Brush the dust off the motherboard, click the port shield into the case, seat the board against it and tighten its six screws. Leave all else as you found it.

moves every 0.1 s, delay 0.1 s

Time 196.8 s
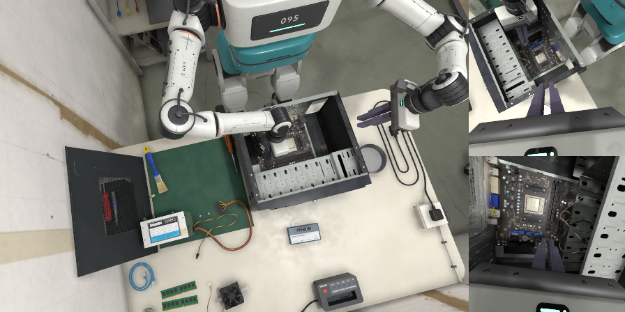C577 R536755311505598482525481405007e464659314 L600706330463593504510500600012e656676388

R502521495
R502517496
R502514496e505505500
R501510498
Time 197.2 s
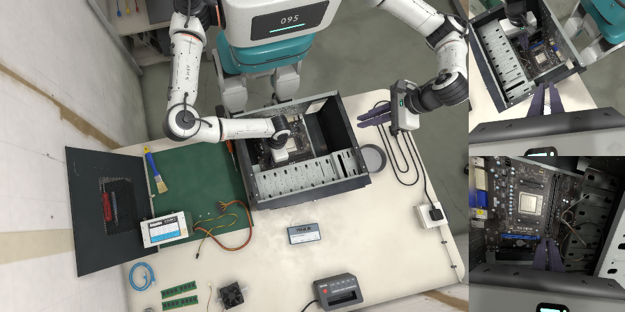C577 R537763309505598482525481405007e466664314 L600706330463593504510500600012e656676388

R500505499
hold
hold
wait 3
R501502500
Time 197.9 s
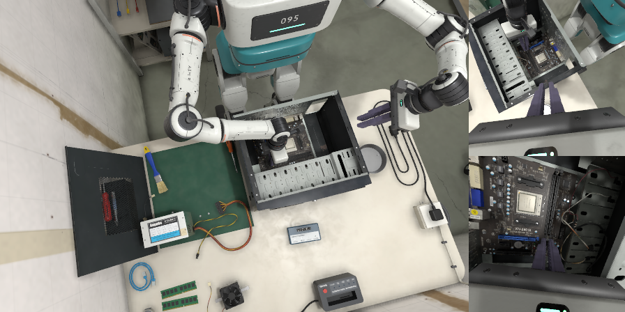C577 R537764309505598482525481405007e467664314 L600706330463593504510500600012e656676388

R501504499
hold
hold
hold
R500500500500501500500
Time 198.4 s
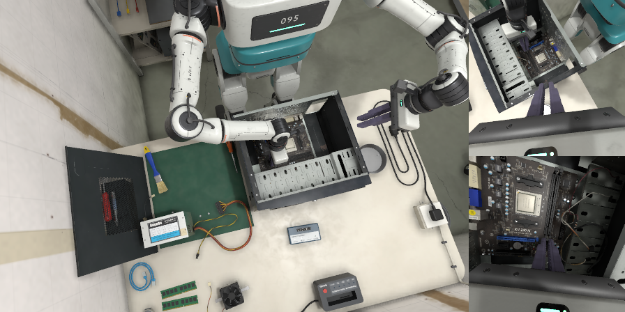C577 R537765309505598482525481405007e467665314 L600706330463593504510500600012e656676388

hold
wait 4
R500500501
hold
hold
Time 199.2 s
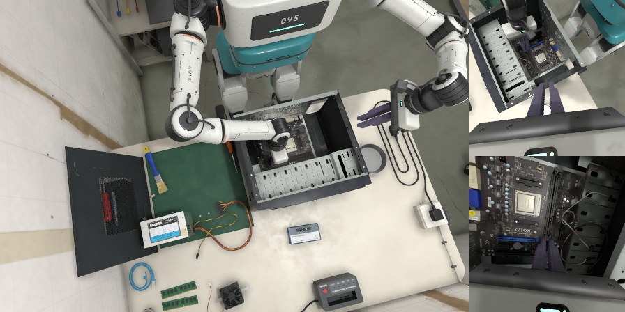C577 R537765309505598482524481405007e467665314 L600706330463593504510500600012e656676388

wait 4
R500500499
hold
hold
hold
R500500500500500500503
hold
R499495502
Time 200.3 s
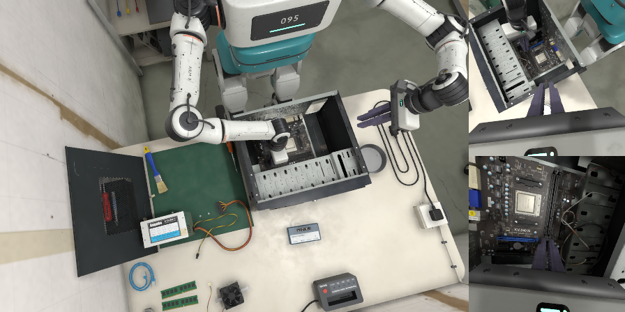C577 R537765309505598482524481405007e467665314 L600706330463593504510500600012e656676388

R498485504
R497475506
R496468509
R496471508
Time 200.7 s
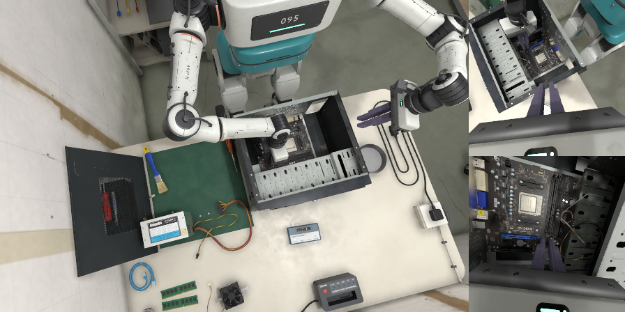C577 R536757311505598482524481405009e464659314 L600706330463593504510500600012e656676388

R498482505
R499493502
hold
hold
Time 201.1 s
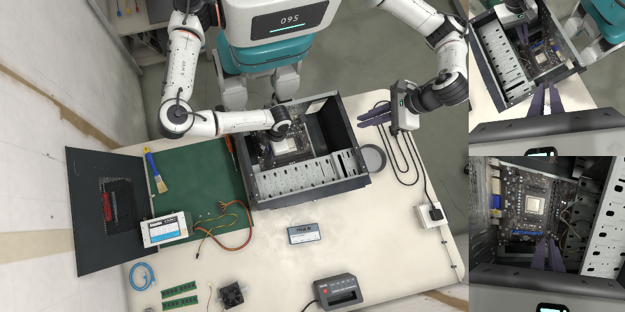C577 R535751313505598482524481405009e463657314 L600706330463593504510500600012e656676388

R500500500
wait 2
R497483504500499498500
R493467506502499495508
R491467500504499490500
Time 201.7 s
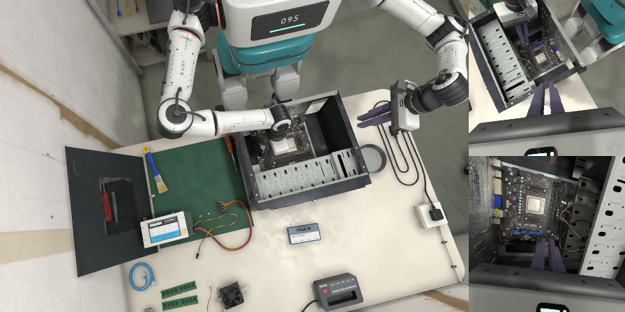C577 R534745314507598482525481405009e457653315 L600706330463593504510500600012e656676388

R490475494506499485500e449493515
R490479491507498483500
R491478491507498483500
R491478491506498484500
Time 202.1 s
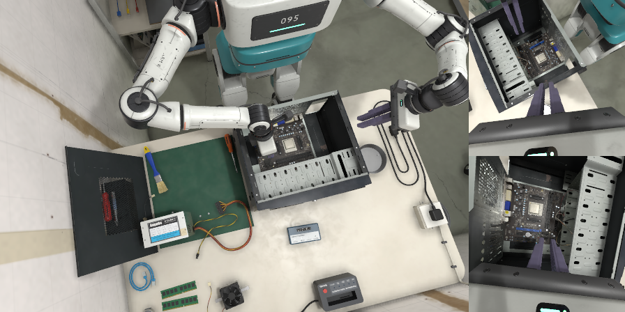C577 R530734311529595491523484404017e435652323 L600706330462593504510500600012e656676388

R490477491506498484500
R490477491507499483500
R490477491507499483500 L498500500500501500500
R490477491506498483500 L486502498500506499500e496495489
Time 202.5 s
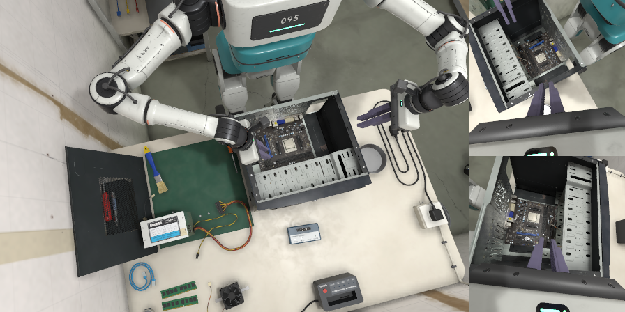C577 R525724307552585501521488403017e419655334 L600706330462593504510500600012e656676388

R490476490506498483500 L473504496499512498500e492488479
R489476490506498483500 L465506495499516497500e487489473
R489476491506498483500 L462506495498517497500e481494469
R489475491506498483500 L461506494498517497500e479491468
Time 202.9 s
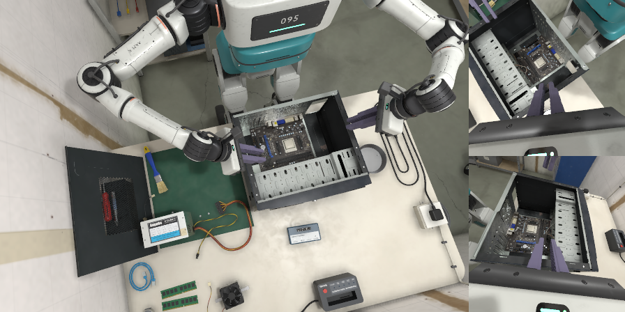C577 R521713303572569510521492403017e411659342 L587708328467594509529501596012e650672377

R489475491506498483500 L461506494498518497500e476491468
R489475490506498483500 L461505494498518498500e472495469
R489474490507498483500 L461505495498517498500e471493471
R488474491507498483500 L461506494498517498500e469489472
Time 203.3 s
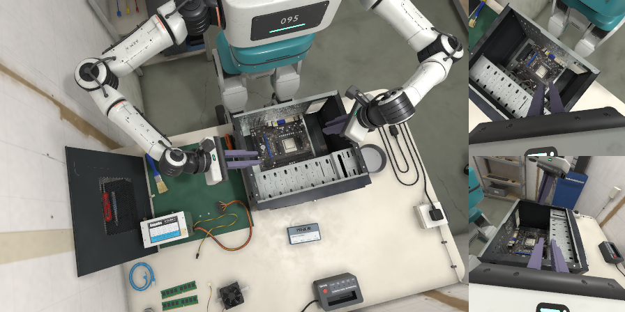C577 R516702299587547518522495403017e409662344 L570711326474595515554501584012e638668363

R488474491506498483500 L461507494498518498500e467491474
R487474490506498483500 L462510495498518498500
R488475491506498484500 L463514497497517498500
R492483494504499489500 L464520499497517500500
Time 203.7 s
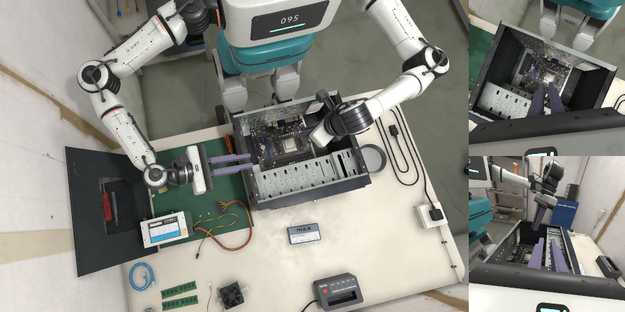C577 R509689294595519524525499403017e410665343 L551716323484597519577500564012e623666352

R496492497502500495500 L465526501496517501500
L465531503496517502500
L465533504495517502500
L467535505495517502500
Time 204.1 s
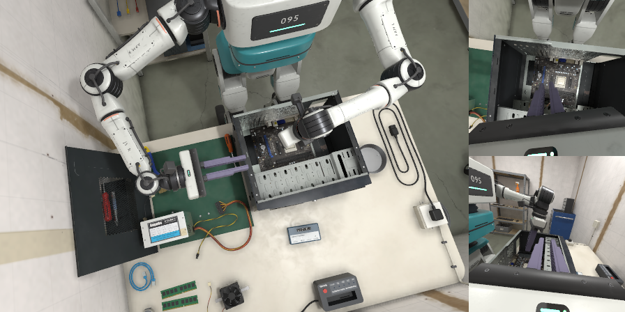C577 R508687293596514524525500403017e411665343 L538727324487597518589504545012e610672348

L469537506496515502500
L475540509497510502500
L481544511498506501500
L486547513
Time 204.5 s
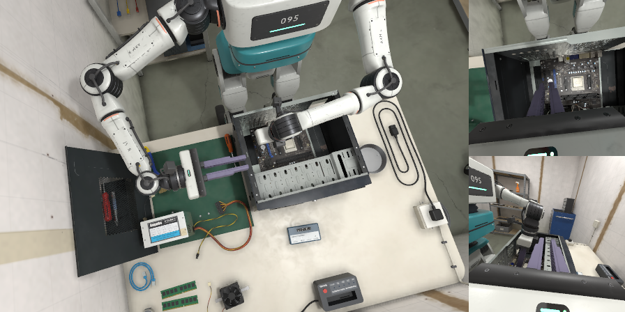C577 R508687293596514525525500403017e411665343 L525744327488598515596508526012e601680348

L489545514
L494531510
L497514505
L499504501
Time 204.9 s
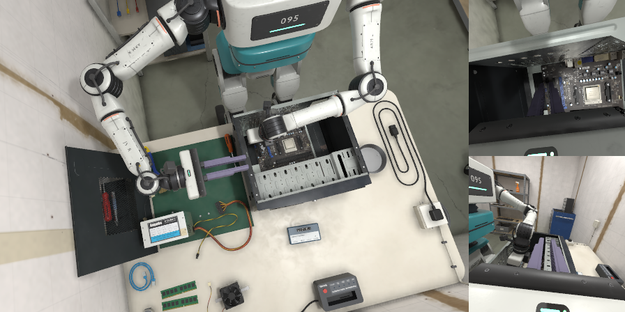C577 R508687293596514524525500403017e411665343 L521760332488598515597508525012e598687350

hold
hold
hold
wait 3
L496504512500500500503
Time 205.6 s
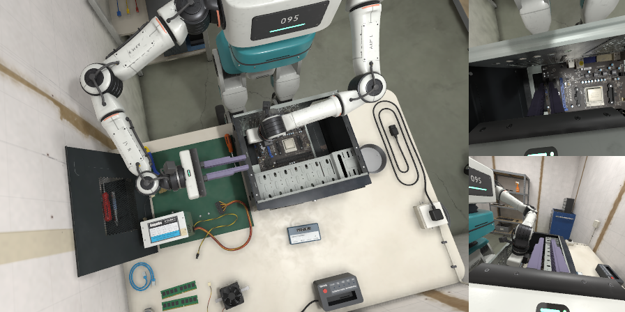C577 R508687293596514524525500403017e411665343 L521761332488598515596508525012e599687350

L491507524
L489509526
L491508522501500500500
L495508515
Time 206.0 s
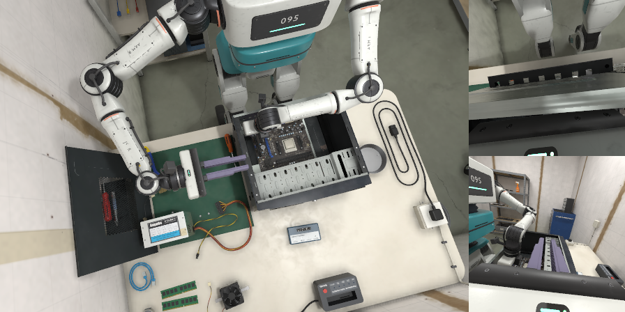C577 R508687293596514524525500403017e411665343 L517764342488598515596508525015e597690351

L498508507
L499505503
hold
hold
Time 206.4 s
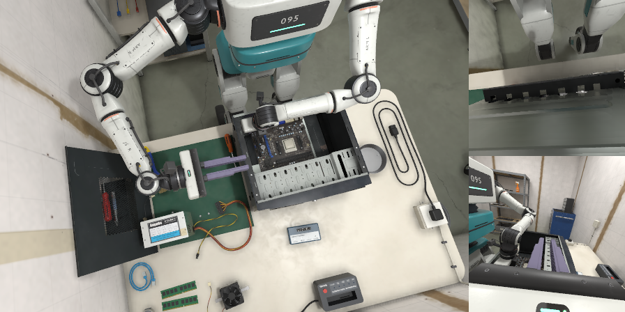C577 R508687293596514524525500403017e411665343 L517766343488598515596508525015e597691352

hold
L499500501
L500501500
L500502500
L500502500
L500502500
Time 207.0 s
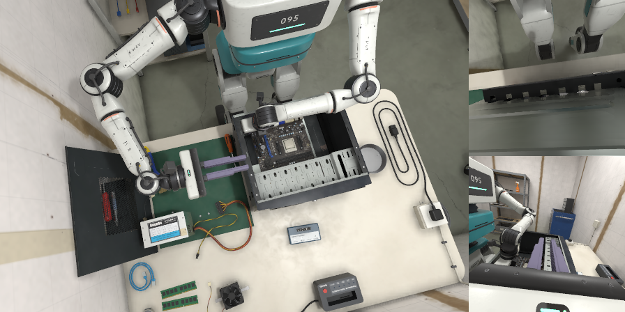C577 R508687293596514524525500403017e411665343 L516767343488598515596508525015e597691352

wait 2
L501499499
L502495498501500500500
L504493497505501502500
L506495497510501503500
L506496498513501503500
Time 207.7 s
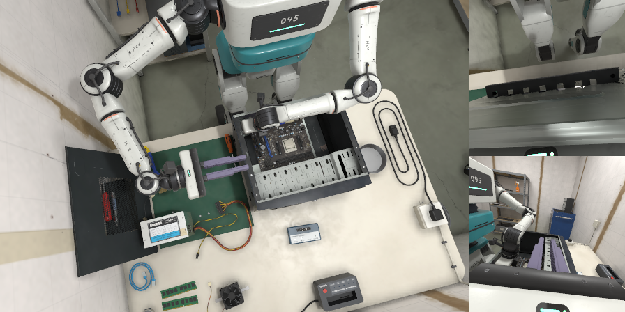C577 R508687293596514524525500403017e411665343 L518765342486597521597508525015e598691352

L505497498514501504500
L503498499514501504500
L502499499515501503500
L500500499515502502500
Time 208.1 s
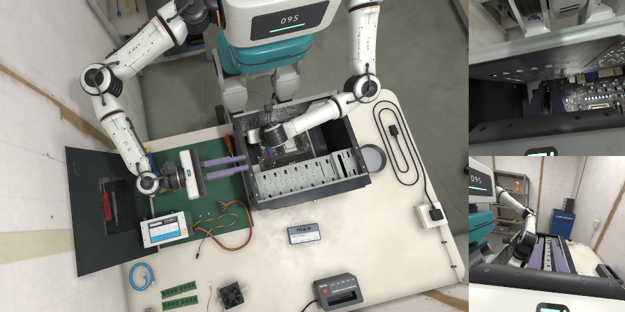C577 R508687293596514524525500403017e411665343 L520763342482589541596508525015e595693352

L499500500514501503500
L500499501509501502500
L501499500504500501500
L500500500501500500500
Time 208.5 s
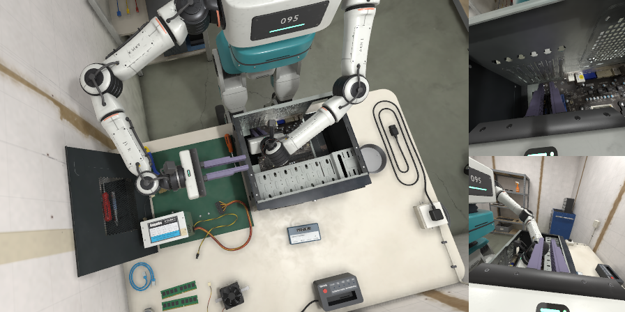C577 R508687293596514524525500403017e411665343 L520763342479580557597507525015e589693352

hold
hold
hold
L501500499 B500500499
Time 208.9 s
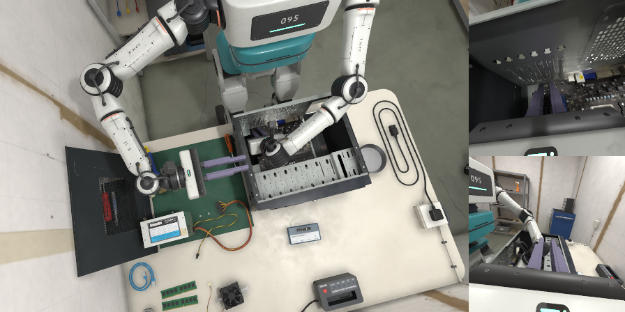C577 R508687293596514524525500403017e411665343 L520763342479580557597507525015e588693352

R499500500 B500500497
R497500500 L502500500500499500500 B500500493
R495500501500501500500 L503500500 B500500490
R494500501500502500500 L503500500500498500500 B500500487
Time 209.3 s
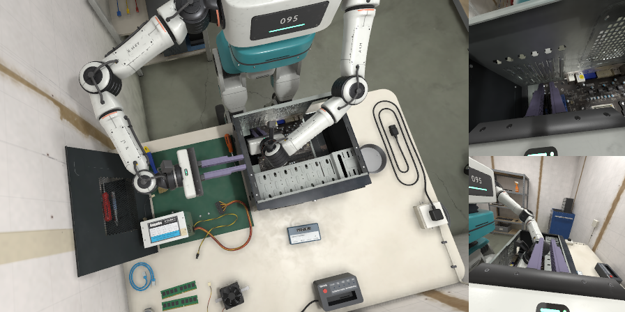C577 R505687294596514522522500403017e409665346 L519763342480580557597507524015e588694351

R494500501 L504500499 B500500485
R495500501500501500500 L506500499500498500500 B500500482
R495500501500501500500 L508500499500497500500 B500500480
R495500501500501500500 L509500500500497500500 B500500479
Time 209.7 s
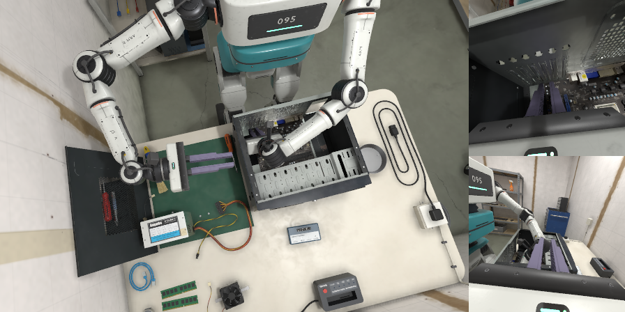C577 R496687296598514515515500401017e403665355 L518763342481580557597507522015e589694348

R497500501 L509500500501496500500 B500500479
L510500499501496500500 B500500478
R499500500 L511500498500496500500 B500500478
L511500499500496500500 B500500479
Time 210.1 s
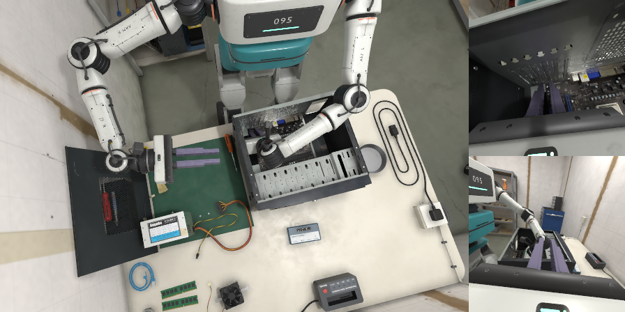C577 R487687298599514508508500400017e399665364 L517763342481580558597507521015e590695345

R501500500 L511500499500496500500 B500500481
R503500500 L510500499500496500500 B500500483
R504500499 L509500499500497500500 B500500486
R504500498500499500500 L509500499500497500500 B500500488
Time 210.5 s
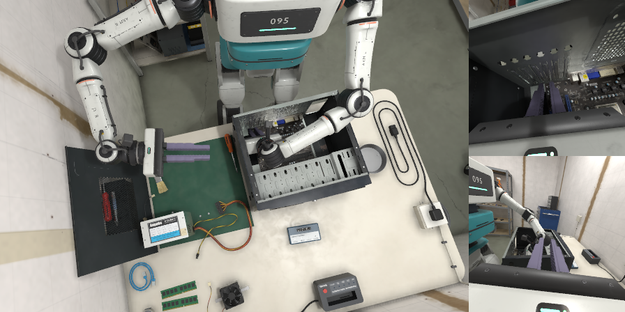C577 R481687301599514502502500400017e397665371 L517763342481580557597507522015e593695342

R504500498 L508500499500497500500 B500500491
R505500498500499500500 L506500499501498500500 B500500495
R506500498500499500500 L505500500501498500500
R506500497500498500500 L504500500
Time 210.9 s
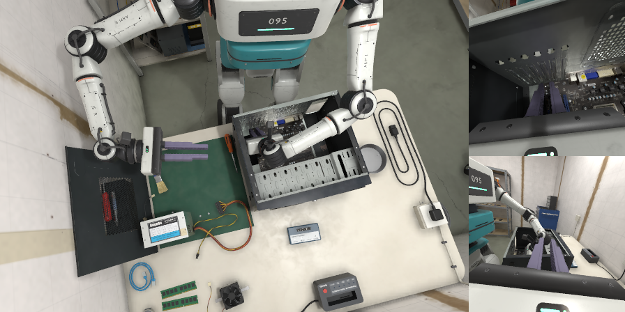C577 R482687300599514503503500400017e397665371 L519763342480579557597507524015e596696341

R504500498 L503500500
R502500499
hold
hold
L496503501505500498500
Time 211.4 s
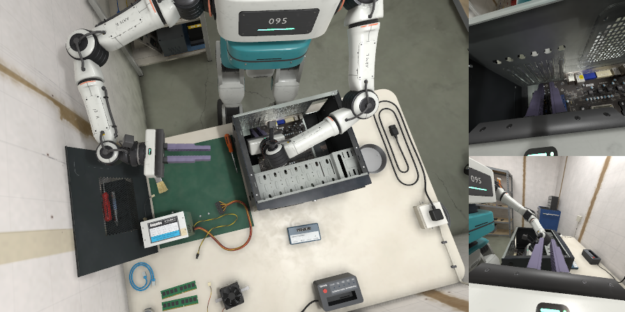C577 R483687300599514504504500400017e398666369 L519763342480579557597507524015e596696341

L492505503509500496500
L491506504507500497500
L495505503504500498500
L498504502
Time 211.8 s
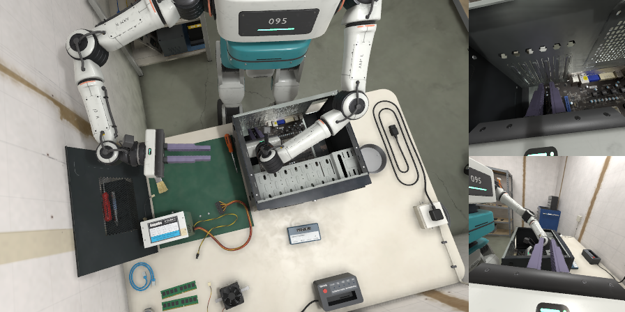C577 R483687300599514504504500400017e398666369 L517765343483574566597500525015e587697341

L498503502
hold
L500501501
hold
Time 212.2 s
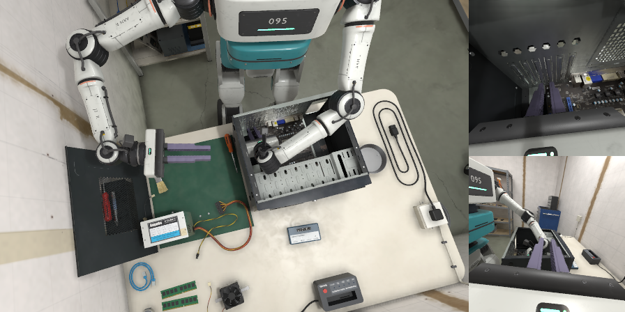C577 R483687300599514504504500400017e398666369 L516766344483574566597500525015e586697342

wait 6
L500500500500500500497
L500500500500500500496
hold
hold
L500500500500500500497
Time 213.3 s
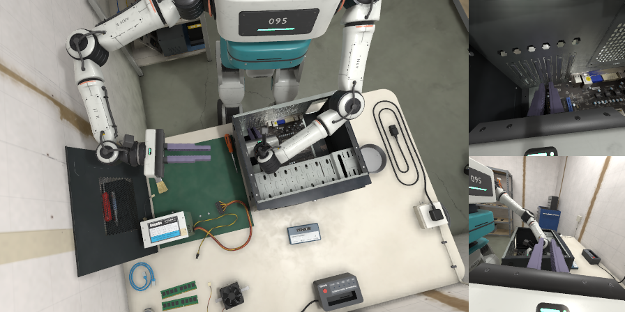C577 R483687300599514504504500400017e398666369 L516766344483574566597500525011e587697342

hold
L500500500500500500497
hold
hold
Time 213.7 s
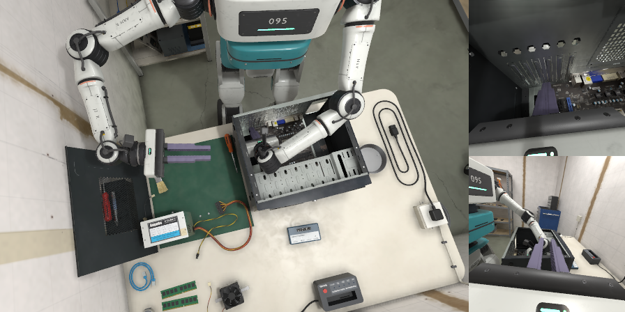C577 R483687300599514504504500400017e398666369 L516766344483574566597500525000e587697342

hold
hold
hold
L500499499
L501497498
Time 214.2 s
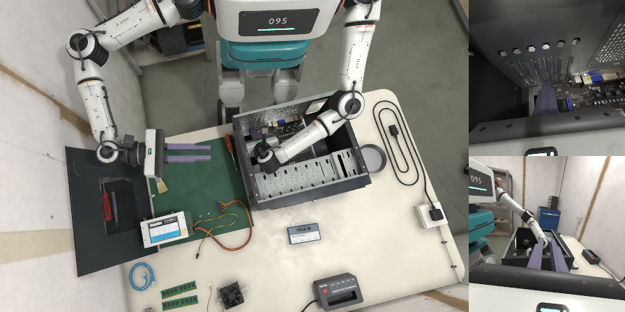C577 R483687300599514504504500400017e398666369 L516766344483574566597500525000e587697342

L502496497
L502496496500500500524
L501497497
L500498498
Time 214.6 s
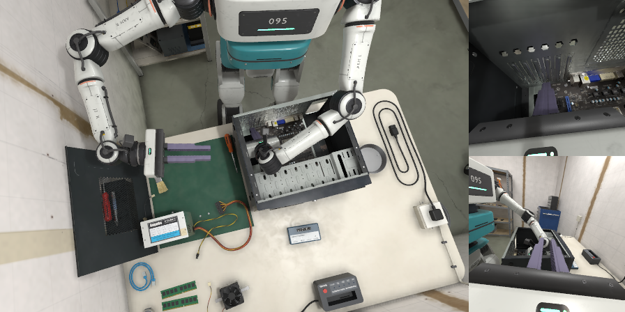C577 R483687300599514504504500400017e398666369 L517765342483574566597500525000e587696341

hold
hold
hold
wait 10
L505494496496499501500
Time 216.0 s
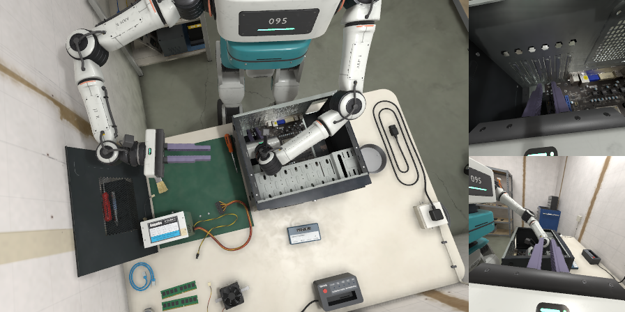C577 R483687300599514504504500400017e398666369 L517764342483574566597500525024e587696341

L510488491493499502500
L510488490494495502500
L507492492496490501514
L504494493498486500500
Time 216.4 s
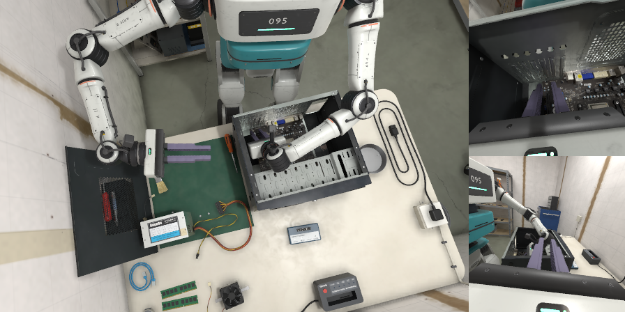C577 R483687300599514504504500400017e398666369 L521760338475579556594505535024e598694341

L502496494500484499500
L501497495501483499500
L501497495501482499500
L502496494501482499500
